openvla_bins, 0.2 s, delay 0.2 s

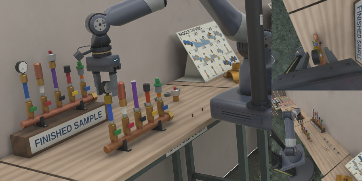R -94 4 1474, 12 97 23, -78 -5 62, 56. Base. Camera 562, -13 -96 -24

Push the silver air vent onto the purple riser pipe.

127 121 126 129 128 127 138 128 128 128
